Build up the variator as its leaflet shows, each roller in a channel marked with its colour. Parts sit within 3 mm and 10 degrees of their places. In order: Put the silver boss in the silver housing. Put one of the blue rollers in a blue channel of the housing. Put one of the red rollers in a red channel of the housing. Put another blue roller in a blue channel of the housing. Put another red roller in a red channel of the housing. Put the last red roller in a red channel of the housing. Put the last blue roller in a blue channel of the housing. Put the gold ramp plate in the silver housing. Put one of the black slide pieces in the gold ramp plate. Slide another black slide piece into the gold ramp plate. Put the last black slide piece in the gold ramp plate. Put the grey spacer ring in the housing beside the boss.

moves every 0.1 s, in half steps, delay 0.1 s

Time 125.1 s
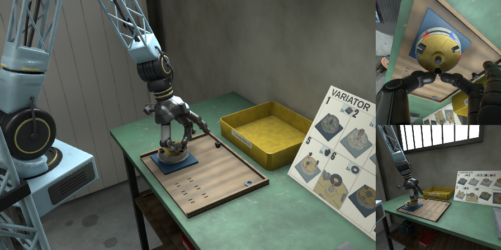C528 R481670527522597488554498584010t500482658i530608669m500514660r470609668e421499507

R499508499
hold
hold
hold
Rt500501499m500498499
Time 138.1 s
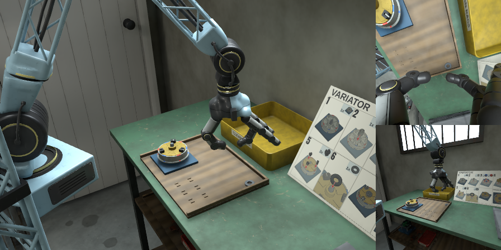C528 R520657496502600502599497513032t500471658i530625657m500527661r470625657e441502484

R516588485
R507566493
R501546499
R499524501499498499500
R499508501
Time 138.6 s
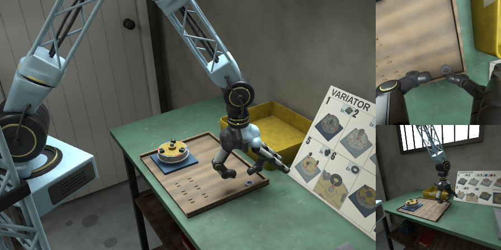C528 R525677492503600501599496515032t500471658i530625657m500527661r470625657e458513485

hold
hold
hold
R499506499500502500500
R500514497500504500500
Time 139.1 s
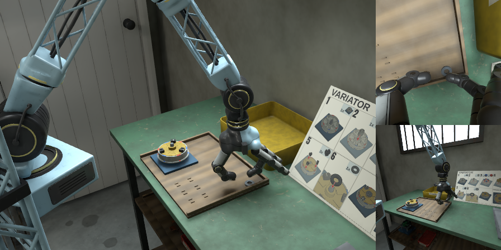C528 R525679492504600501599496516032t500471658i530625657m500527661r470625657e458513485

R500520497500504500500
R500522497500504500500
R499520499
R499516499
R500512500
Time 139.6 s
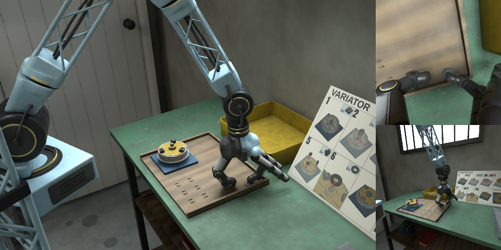C528 R525684491504600500599496513032t500471658i530625657m500527661r470625657e461516486

R500506500
R496504501
R493504501500502500500
R487504504500506500500
R482504507500508500500
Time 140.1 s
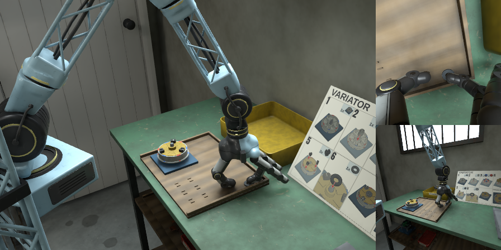C528 R525685491504600500599495512032t500471658i530625657m500527660r470625657e462516486

R477504508500510503500
R474504508500510503500
R474504508499510501500
R476504507500510500500
R480504508501510501500
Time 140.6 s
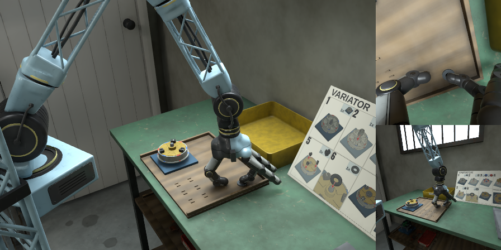C528 R519685493505600500600495502033t500471658i530625657m500527660r470625657e459515489

R483504505500508503500m500499501
R487504504
R491502503499502501500
R496498501
R499494501m500499501
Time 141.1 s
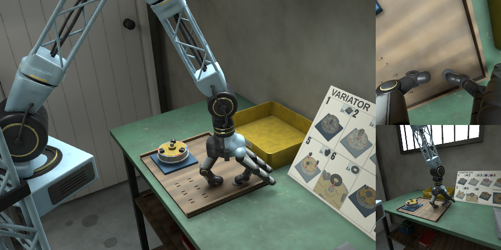C528 R516684495505600500600495497033t500471658i530625657m500527660r470625657e457514491

R507488499500500500500m500499501
R517484497500500497500m500499500
R525488500m500500499
R528492500500500497500
R525496500500500497500
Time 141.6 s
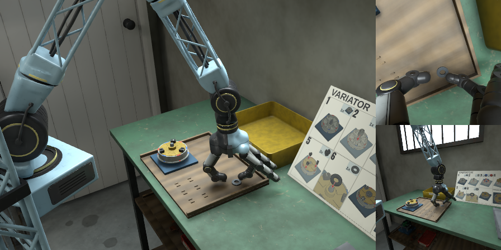C528 R520682495506600500600494497032t500471658i530625657m500526660r470625657e456513491

R516498499
R508500500
hold
hold
hold
hold
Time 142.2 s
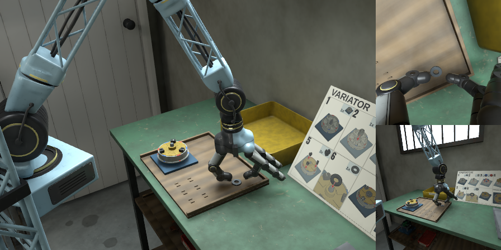C528 R523681494507600500600493497032t500471658i530625657m500526660r470625657e457514491

R497508500500502500500
R494518500
R494520500
R499514501
R500506500
hold
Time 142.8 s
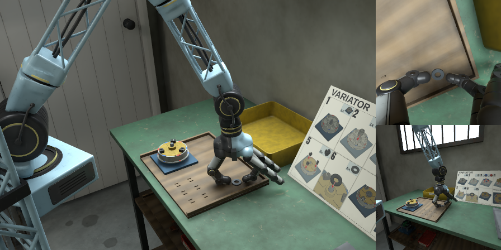C528 R522685494507600500600493496032t500471658i530625657m500526660r470625657e459515491

Rt500501500m500499500
Rt500505500m500495500
hold
Rm500495500
Rt500503500m500495500
Rm500495500
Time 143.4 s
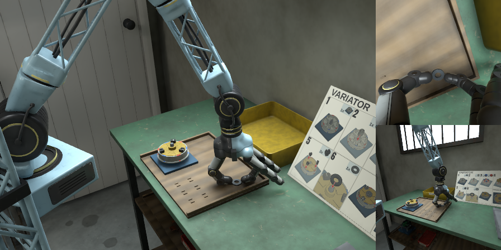C528 R522685494507600500600493496023t500475657i530625657m500522660r470625657e460516491

Rt500499500m500498499r500499501
Rt500501499i500497503m500495497r500496503
Rt500502498i500492507m500494496r500492506
Ri500491507m500494497r500493506
Rt500504499i500491507m500493497r500492506
Ri500492506r500492506
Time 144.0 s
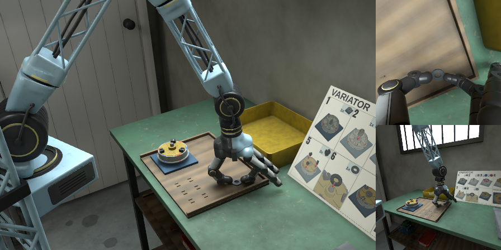C528 R522685494507600500600493496022t500475657i530618663m500520660r470618662e460516491

Ri500492505r500492506
R500498500i500492505r500492505
R499476501i500493504r500492505
R491452506i500492504r500493504
R466432525i500493504r500493504
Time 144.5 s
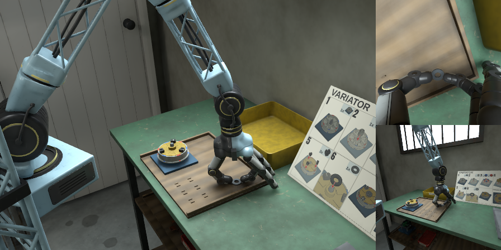C528 R522683494507600500600493496022t500475658i530606671m500520660r470606671e458515491

R439430546i500494503
R417442561500500503500i500494503r500496502
R409458567
R404474571499500504500
R401482574499500504500r500498501
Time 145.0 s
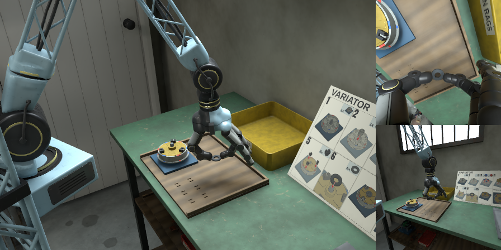C528 R506668507507600500600493496022t500475658i530596676m500520660r470599675e438502494

R401488574
R406494570501500504500
R416500560
R433502549500500503500
R453506535
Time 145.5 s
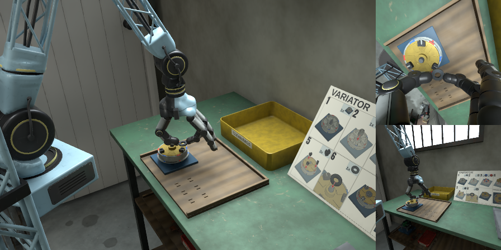C528 R480665525505600500600495496022t500475658i530595676m500520660r470597676e421497500

R471508522
R487506510
hold
hold
hold
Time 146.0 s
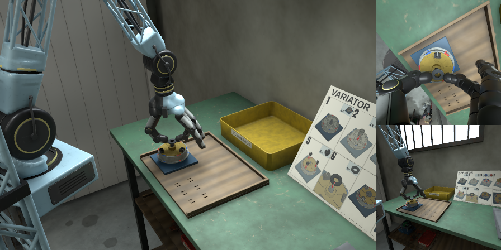C528 R473666531504600500600496496022t500475658i530595676m500520660r470597676e419497503

hold
hold
R497500503503500500500
R496502504
R497502503503500500500
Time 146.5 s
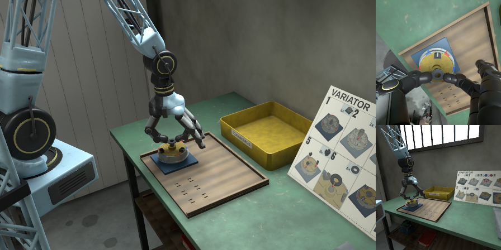C528 R473666531504600501600496496022t500475658i530595676m500520660r470597676e419497502

hold
R501504499
R500506500
R500510500
R500510500
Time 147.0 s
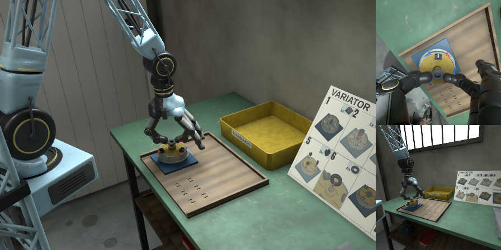C528 R472667531504600502600496496022t500475658i530595676m500520660r470597676e420497502

R500508500
R500506500
R500504500
R500504500
hold
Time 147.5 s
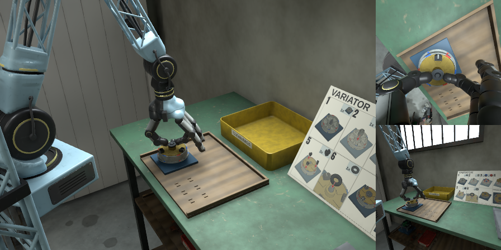C528 R473669531504600502600496496022t500475658i530595676m500520660r470597676e422498504

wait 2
Rt500502499m500497499
Rt500501500m500499500
Rt500499500m500501500
hold
Rt500498500m500502500
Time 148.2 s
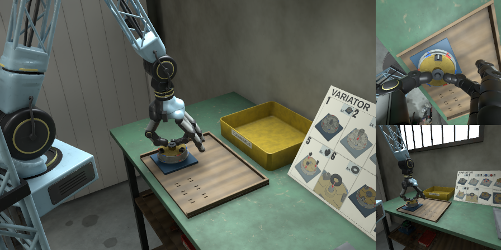C528 R473670531504600502600496496022t500475658i530595676m500520660r470597676e422498504

Rt500496500i500512494m500505500r500511494
Rt500498500i500517491r500517490
Ri500516490r500520487
Ri500512491
Ri500510492r500511491
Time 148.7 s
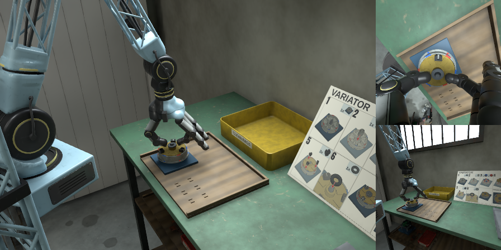C528 R473670531504600502600496496030t500472658i530611668m500525660r470613667e422498504

Ri500511491r500507494
hold
Ri500505496
Rr500502499
hold
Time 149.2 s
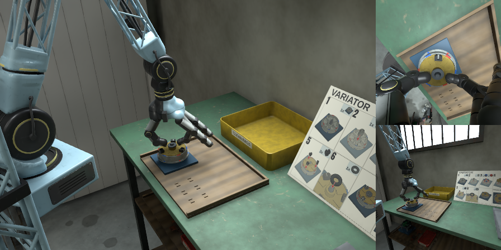C528 R473670531504600502600496496030t500472658i530625657m500525660r470624658e422498504

R500488500
R500468500
R493446496499500501500t500497500m500504500
R487428490497500503500t500493500m500507500
R482418484499500504500t500490502m500510502
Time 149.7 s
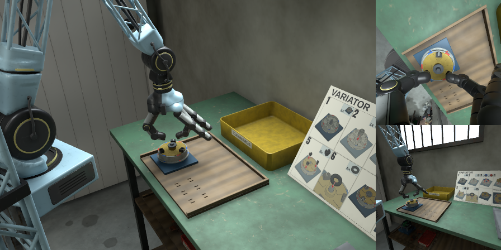C528 R472661531503600501600497496033t500471658i530625657m500527660r470624658e416496500

R475416480497500506500t500489507m500511507
R471422476t500492508m500509509
R471432478m500505506
R476448481
R483466486t500498502
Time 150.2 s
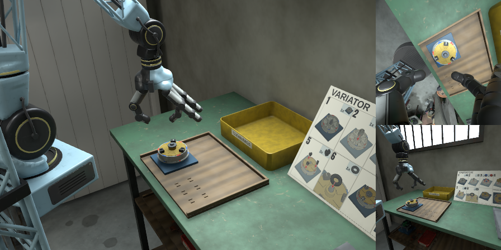C528 R465641526501600501600499496059t500459666i530625657m500541669r470624658e398489482

R489482491
R494492497t500500498
Rt500500499
hold
hold
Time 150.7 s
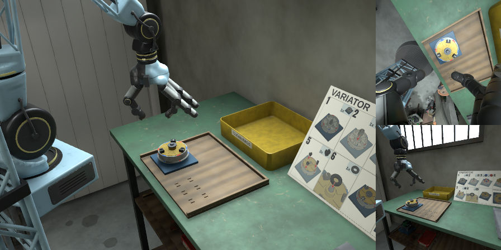C528 R463637524501600500600499496060t500457667i530625657m500540669r470624658e393488476

hold
hold
hold
hold
hold
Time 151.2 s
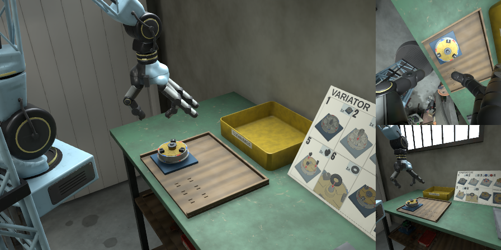C528 R463637524501600500600499496060t500457667i530625657m500540669r470624658e394488476

hold
hold
hold
hold
hold
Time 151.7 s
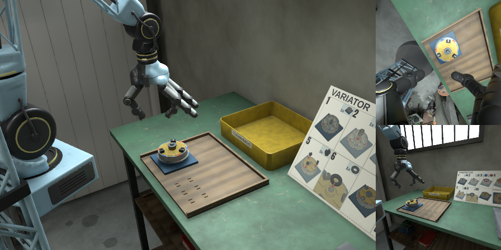C528 R463637524501600500600499496060t500457667i530625657m500540669r470624658e394488476

done
